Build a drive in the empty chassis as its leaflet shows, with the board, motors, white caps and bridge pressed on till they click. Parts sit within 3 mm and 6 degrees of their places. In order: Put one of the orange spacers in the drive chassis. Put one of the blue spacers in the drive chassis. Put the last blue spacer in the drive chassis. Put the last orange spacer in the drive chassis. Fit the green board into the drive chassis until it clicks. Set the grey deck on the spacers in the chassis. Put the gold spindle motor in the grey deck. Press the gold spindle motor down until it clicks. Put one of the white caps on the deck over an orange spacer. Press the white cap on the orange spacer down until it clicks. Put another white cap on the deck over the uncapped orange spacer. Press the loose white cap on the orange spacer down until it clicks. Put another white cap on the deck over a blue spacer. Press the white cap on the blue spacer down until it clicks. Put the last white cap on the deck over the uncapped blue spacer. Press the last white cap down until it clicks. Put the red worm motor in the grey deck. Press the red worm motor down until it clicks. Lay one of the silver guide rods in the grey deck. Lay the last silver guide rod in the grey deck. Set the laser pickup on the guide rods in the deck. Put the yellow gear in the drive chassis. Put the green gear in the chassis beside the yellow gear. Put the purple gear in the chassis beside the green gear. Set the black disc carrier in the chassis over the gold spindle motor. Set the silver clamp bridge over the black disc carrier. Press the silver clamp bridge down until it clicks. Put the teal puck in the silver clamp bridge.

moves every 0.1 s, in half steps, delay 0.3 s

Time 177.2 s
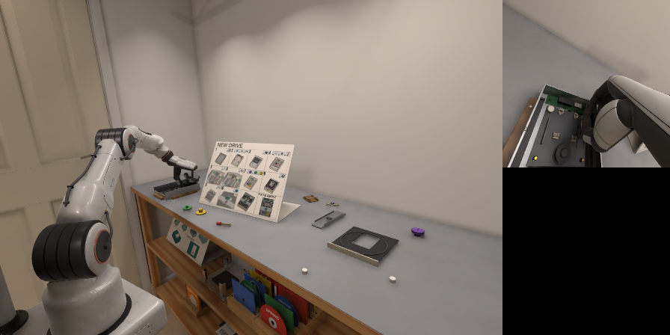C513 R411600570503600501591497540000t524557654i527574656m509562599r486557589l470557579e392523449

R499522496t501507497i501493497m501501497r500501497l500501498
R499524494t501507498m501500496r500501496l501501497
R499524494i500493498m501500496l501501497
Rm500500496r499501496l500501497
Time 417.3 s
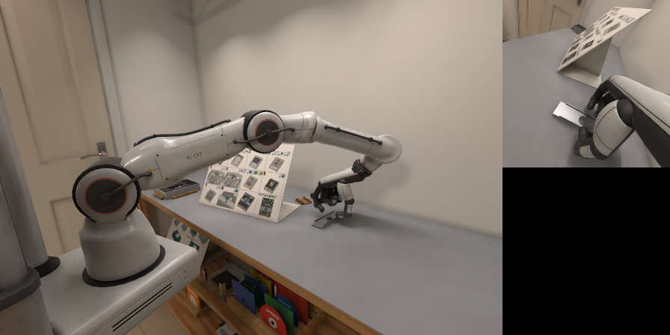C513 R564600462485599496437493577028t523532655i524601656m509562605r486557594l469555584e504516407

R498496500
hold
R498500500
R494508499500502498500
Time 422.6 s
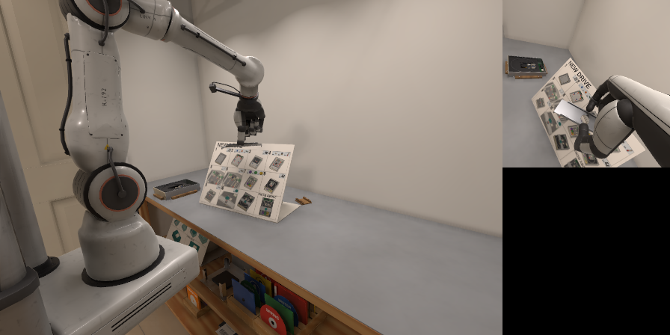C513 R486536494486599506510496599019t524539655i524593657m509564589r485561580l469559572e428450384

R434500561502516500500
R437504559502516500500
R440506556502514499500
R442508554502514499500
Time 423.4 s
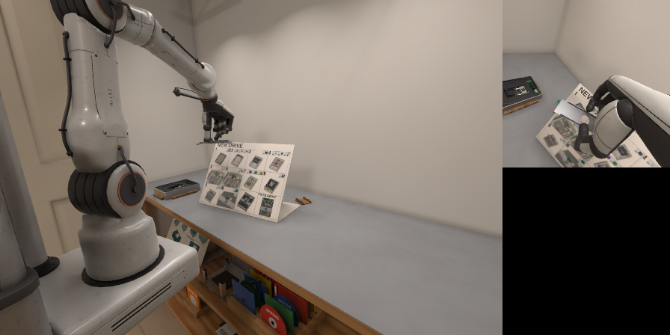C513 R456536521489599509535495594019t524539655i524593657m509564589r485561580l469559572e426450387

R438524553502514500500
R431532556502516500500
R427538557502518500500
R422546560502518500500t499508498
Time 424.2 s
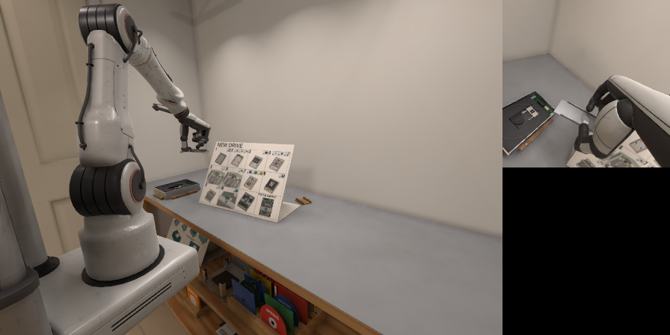C513 R430548544491599511555496584019t524539655i524593657m509564589r485561580l469559572e422455410

R424578544502516499500
R427584538502516499500
R429590532502514500500
R439584525502510500500
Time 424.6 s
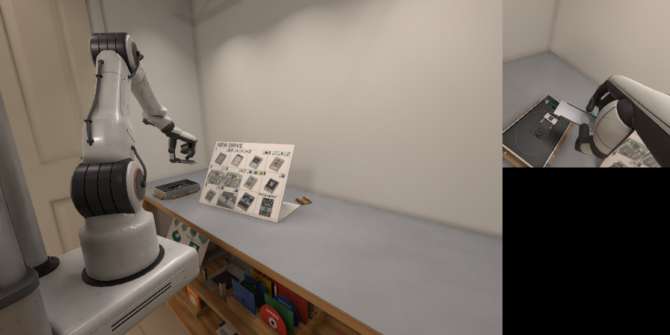C513 R410564558493599512566496575019t523539655i524593657m509564589r485561580l469559572e414465428

R451572515504508501500
R472550506504506501500
R487530501
R498512500
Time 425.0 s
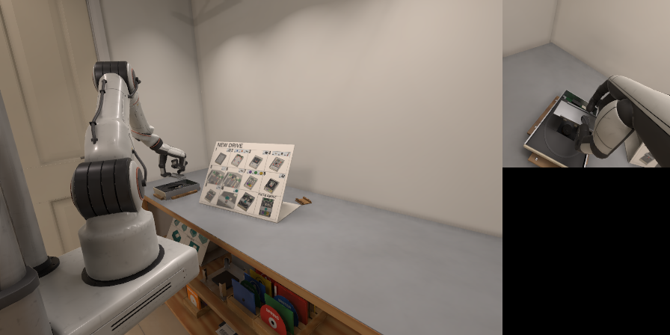C513 R395583566495599512574495568019t523539655i524593657m509564589r485561580l469559572e404478441

hold
hold
hold
hold
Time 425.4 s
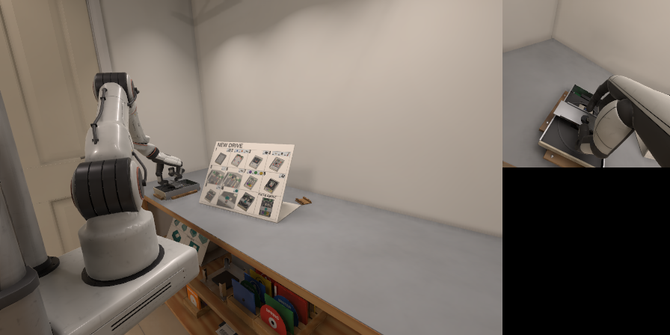C513 R391591567495599514576494565019t523539655i524593657m509564589r485561580l469559572e401483445

hold
R503496497
R503494495t502508497
hold
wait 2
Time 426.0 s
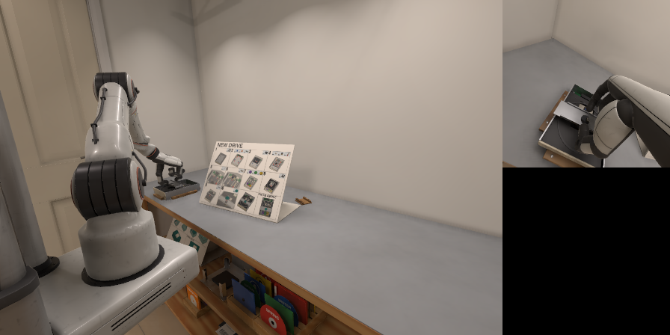C513 R391591567495599514575494565019t523539655i524593657m509564589r485561580l469559572e401483445

R500498498
R500498498499500504500
R500500498499498506500
R503502497
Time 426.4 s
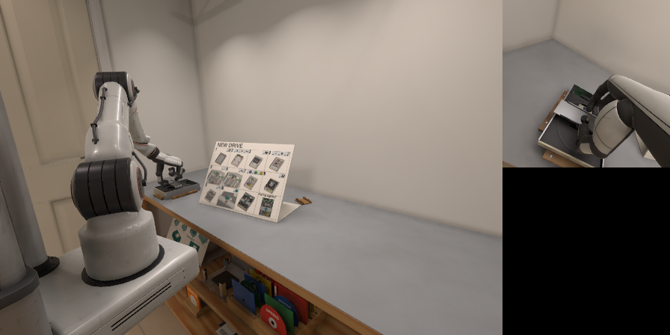C513 R391591567495599514575494565019t524538655i524593657m509564589r485561580l469559572e401483445

R501504496
R500506498
R500506498
R500506498
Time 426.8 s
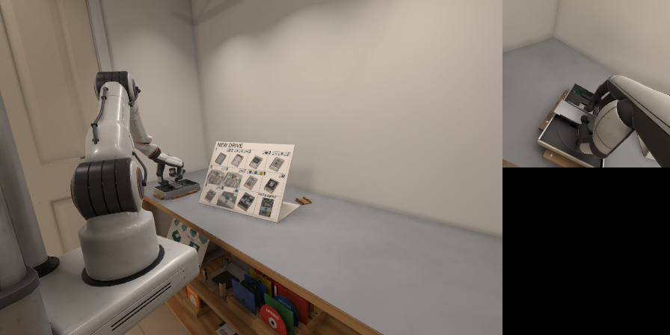C513 R392592567492599513575497566019t524538655i524593657m509564589r485561580l469559572e402483445

R499506496
hold
hold
R500498498
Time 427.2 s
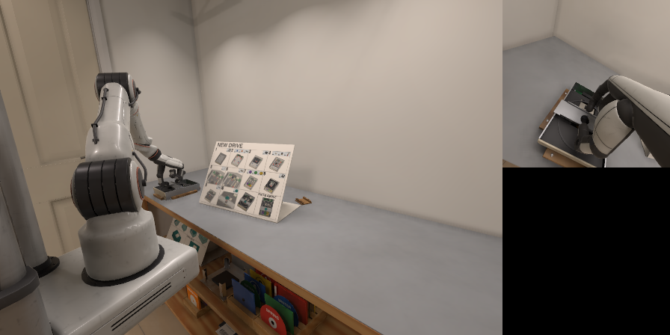C513 R392594567492599513575497566019t524538655i524593657m509564589r485561580l469559572e402484445

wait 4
R500498498t500506498i501494498
Rt500502499i500498499
Rt500499500i500501500
Rt500498500i500502500
Rt500497500i500503500
Ri499504500m500499506r500497504l501498504
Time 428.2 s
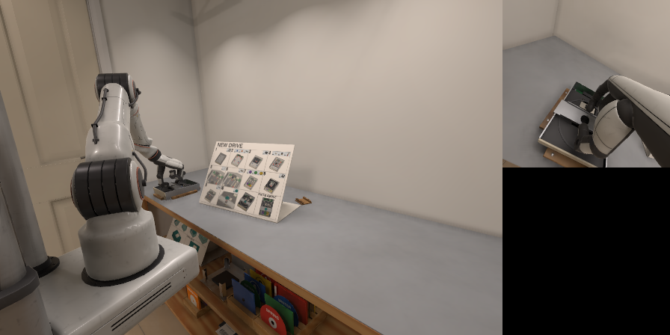C513 R391594567492599513575497566019t524538655i524593657m509564589r485561580l469559572e402484445

Rm500499508r500498504l500498504
Rm500499508r500498509l501498508
Rt499500500m500500508r500499506l501498506
Rm500499508r500500503l501500504
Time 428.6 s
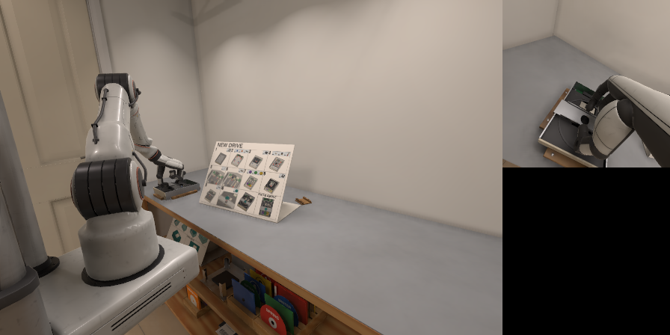C513 R391595567492599513575497566023t524536655i524596657m509563590r485560581l469559573e402484445

Rr500500503l501500502
Rm500500503l501500503
Rr500500503
R500496498m500500501r500499502l500500502
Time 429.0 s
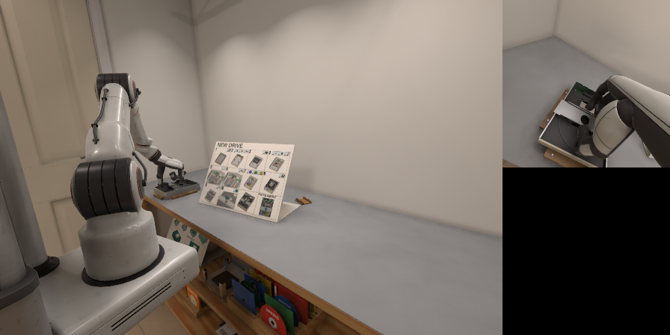C513 R391595567492599513575497566024t524535655i524598657m509562602r485558589l469556581e402484445

R500490498r500499502
R500486498t501504500i501496500
R501488496497500497500t501506500i501495500
R501494496493502494500i501495500
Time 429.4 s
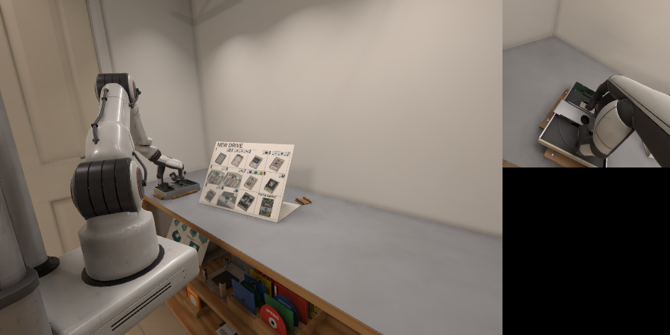C513 R391594567492599513575497566023t523535655i524598657m509562605r486558592l470556584e402484445

R499498498491500494500i500495500
R500498498491500494500i500495500
R502496499494500492500t500501500
R501498496494500492500t500503500
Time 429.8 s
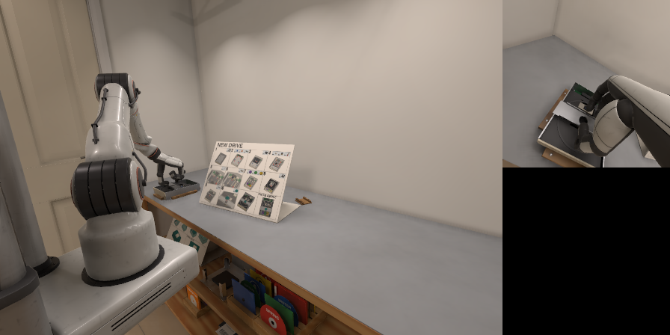C513 R392593567494599511575497566016t524540655i525593657m509562605r486557593l469556584e402484446

R501498496494500492500t500499499i500498499
R500498498493500494500t500502498i501496498m500500498r500500499l501500499
R500502498495500497500t500502500i500499500m500500501r500500501l501500500
R500506498t500502500i500498500m500501500r501500500
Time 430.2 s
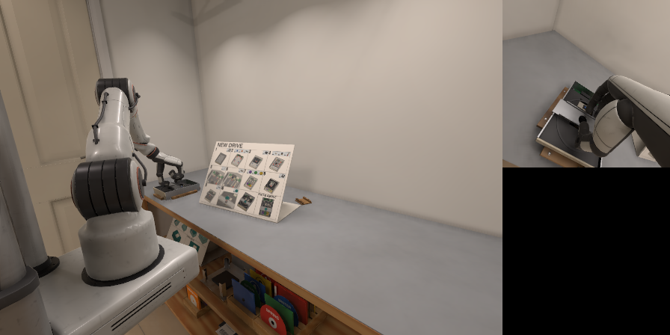C513 R392593566499600506575497566012t524542655i525589657m509562605r486557593l469556584e400487448

R501506496i500501501m500500501r500500501
R501506496i500501500
R501508496m500500501
R501512496t500500501
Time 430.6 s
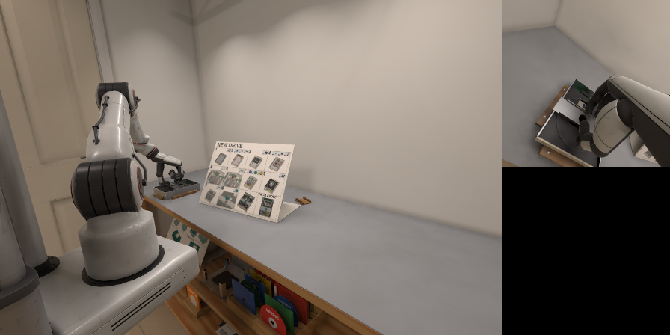C513 R392594566503600501575497566009t524544654i525588657m509562605r486557594l470556584e399490449

R501516496i499501501
R501520496
R501524496i499502501
R501526494
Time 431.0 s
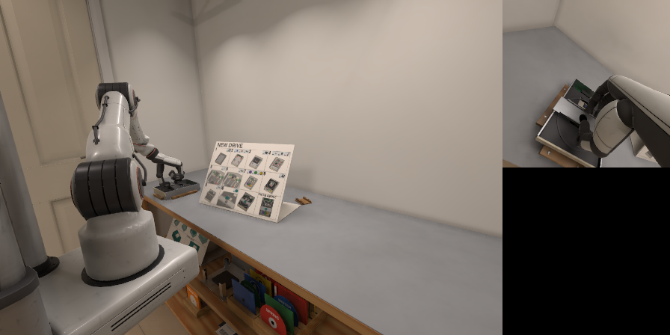C513 R392594566502600502575497566009t524545654i525588656m509562605r486557594l470556584e399490449

R501526494t500499503i499502502
Rt501501501i500499501m500500499r500500499
Rt501503500i501496500m500500496r500500496l500500497
Rt501506499i501494498m500499495l501500496
R503526495m500500495r500500496l501501496
R505528495i500496499m500500495r500500496l501501496
R505530497i500498501m500500496r500500496
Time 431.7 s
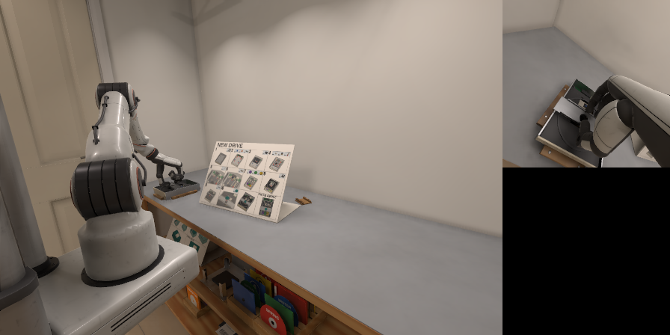C513 R392595566502600503575497566008t524546653i525588655m509562604r486557592l470556584e399490449

R505532495t502503501i500499501m500500496r500501496l500501497
R505534495m500500496r500501496l500501497
Rt502501503i500501502m500500496r500501496l500501497
Ri499502502m500501497r500501497l500501497
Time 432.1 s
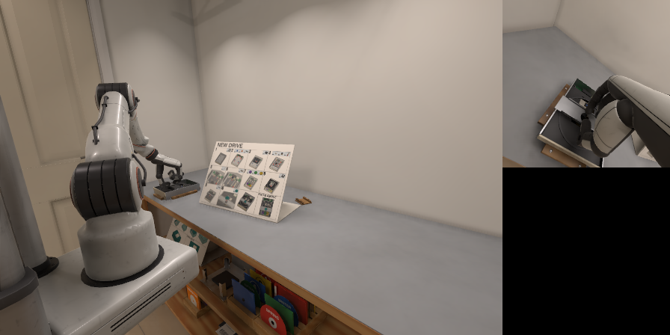C513 R391595566502600503575497566004t523548651i526584653m509562597r486557587l470557578e399490449

Rt501500503m500501499r499502499l500500499
Rt501499503i499503502m500501502r499501502l501499502
Rm500500503r500500502
R507526497t501498504i499504503m500499505r500499503l501498503
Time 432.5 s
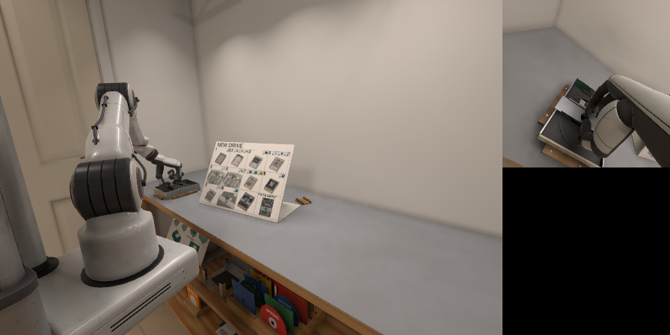C513 R391595566502600503575496566004t523548651i526584653m509562592r486558582l469559574e399490449

R507518497t501496504i499506503m500500503r500499506l501499505
R507510497t501495504m500497506l500499505
R507502497i499507503m500498506r500501505
R504496499t502495504i499506503m500499505r500500503l500500502
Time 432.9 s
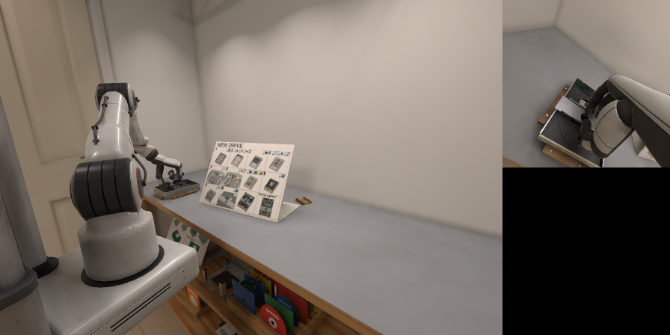C513 R391595566502600503575497566004t523547651i526584653m509562596r486558585l470556577e399490449

R502490499t501498503i499503503m500501503r500500503l501500503
R500486498t501499502m499502503r500499502
R502482499t500501501i500499501r500499502
R511476507502504500500t499501499i500498499
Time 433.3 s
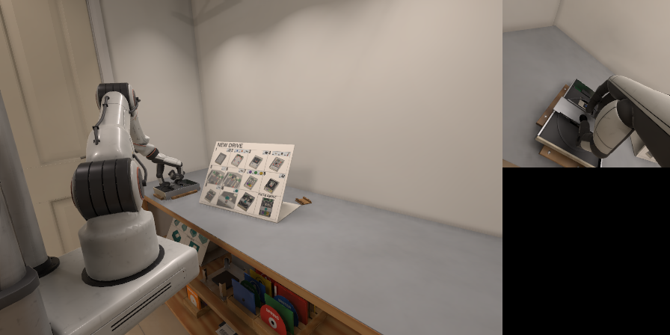C513 R392594566502600501575497566011t525543654i525590656m509560603r486558592l469556582e399490449

R526472521502510500500t499501499i500497499
R551474543502520500500t500501499i500498499
R572480560501528502500
R579488556503532503500
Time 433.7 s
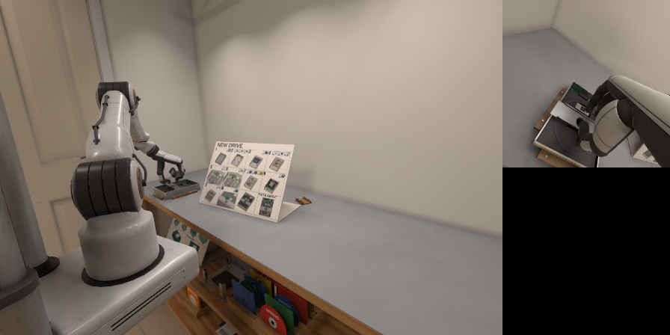C513 R393591567502600502575497566011t525544656i525591658m508561605r486557594l470556584e400489449

R578492543504530501500
R579496529504530499500
R582502517504532499500
R590506503506534499500
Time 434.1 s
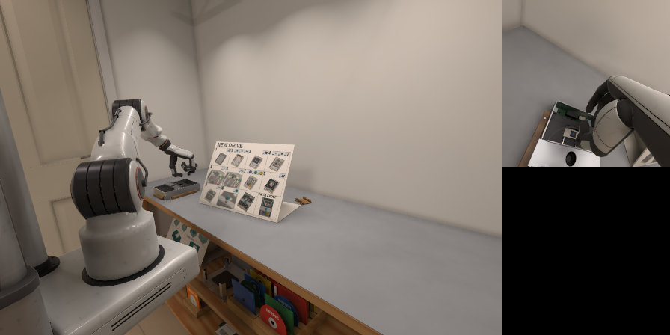C513 R408587579501600503588498547010t524544655i525590657m508561605r486557594l470556584e404502457

R598512484506536499500
R600516468504536501500
R595524453504534501500
R582530449504530499500
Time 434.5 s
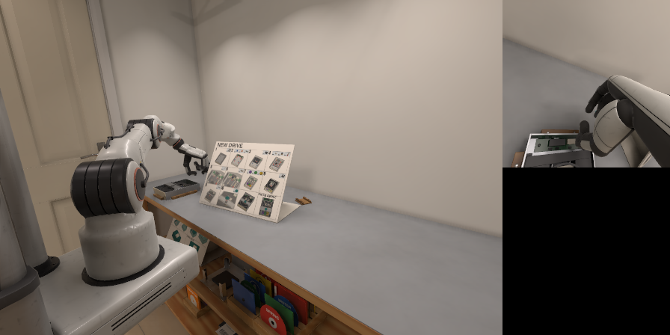C513 R426588583502600506597497525010t525545655i525590657m508561605r486557594l470556584e409518464

R562532453502522499500
R539534466500514498500
R521530480499508498500
R507520489499504498500
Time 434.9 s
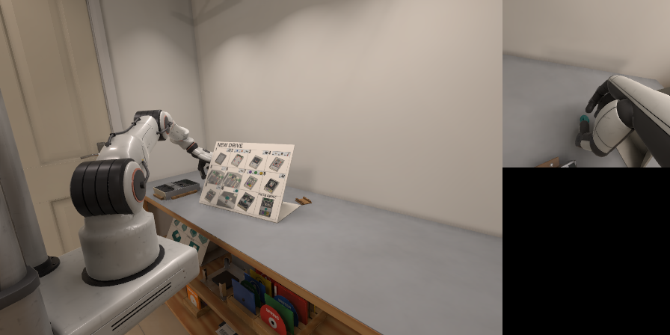C513 R446594575502600508600498501010t525545655i525590657m508561605r486557594l470556584e417511463

R501508494
hold
R500498498
hold
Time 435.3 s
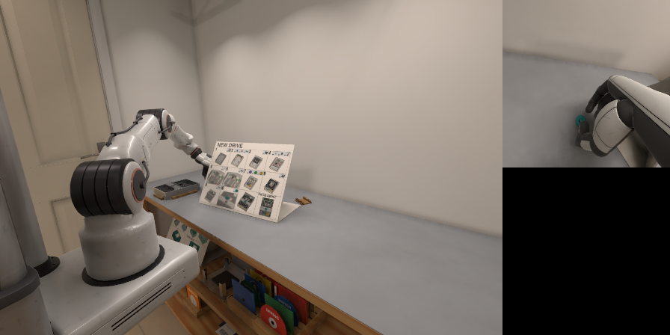C513 R450600571504600508600497495010t525545655i525590657m508561605r486557594l470556584e419511463

R501502496
R501508496
R503514497
R502512499
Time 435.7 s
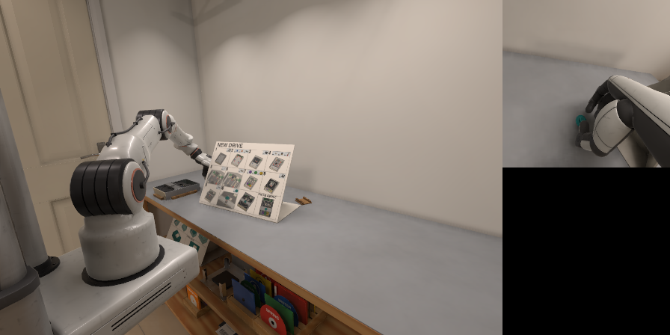C513 R450600571504600508600496495010t525545655i525590657m508561605r486557594l470556584e419511463

R500506498
hold
hold
hold
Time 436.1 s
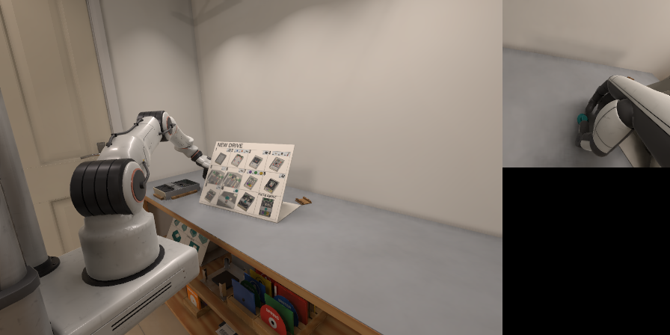C513 R450603571504600507600496495010t525545655i525590657m508561605r486557594l470556584e419512463

Rt500504500i501494500
hold
Ri501494500
Rt500503500i501494499
Ri500494499
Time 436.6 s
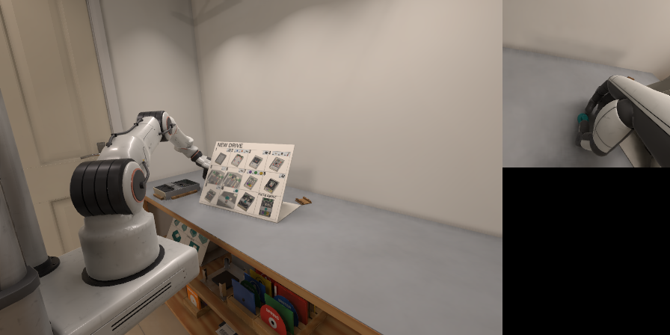C513 R450603571504600508600496495008t525545655i525588657m508561605r486557594l470556584e419512463

Rt500503500i500494500
Rt500504500i500495500
Rt500501499i500498499r500500499
Rt501503498i501497497m500500496r500500496l500500497
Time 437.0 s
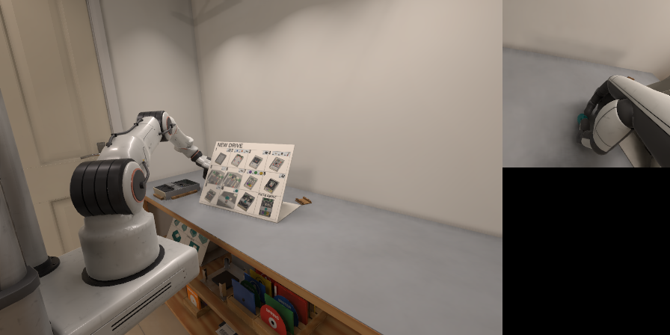C513 R450603571504600508600496495000t525550655i526580657m508562605r486557594l470556584e419512463

Rt500503497l501500496
Rt500505498i501495498m500500495r500500496
Rm500500495r500500496l501501496
Rr500500496
Rm500500496r500501496l500501497
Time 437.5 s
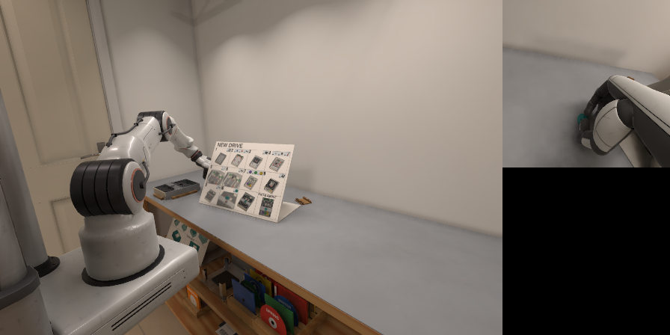C513 R450603571504600508600496495000t525550655i526580657m509562602r486557591l470556582e419512463

Rm500500496r500501496l500501497
R500490498
R500476498m500501497r499501497l500501498
R489460502502498500500
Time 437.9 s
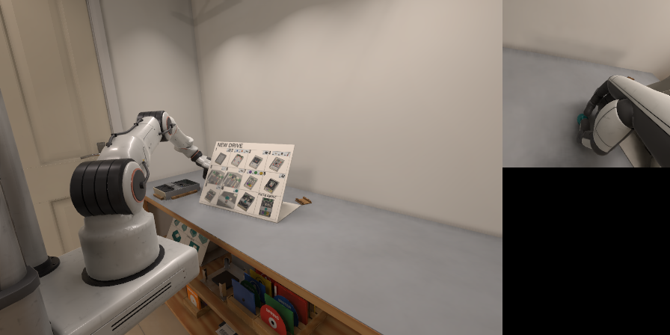C513 R450603571504600508600496495000t524550655i526579658m509562596r486557586l470557577e419512463

R472446506500494500500t501505498r499502499
R446444512500488500500
R419446520500484500500
R397456519500480498500
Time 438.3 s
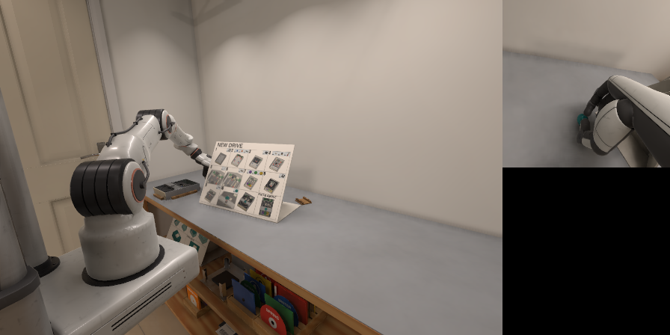C513 R449599572504600508600496496000t524550655i526579658m509563592r486558582l469558574e419510462

R387470510500476498500
R383480499500476500500
R384486487500476500500
R383494472500476500500
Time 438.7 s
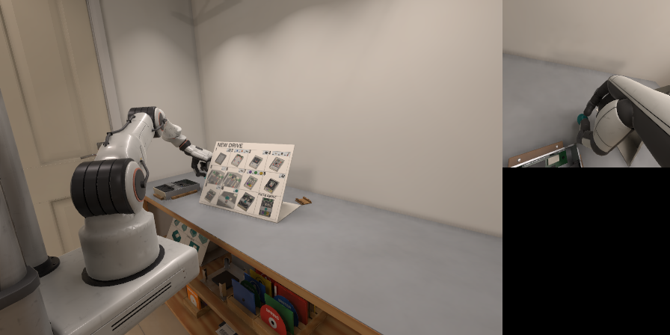C513 R433588575504600508600496507000t524550655i526579658m509563592r485560582l469559574e412508461

R386504459502476500500
R405512457502478500500
R436514466500486500500
R464516479500492500500
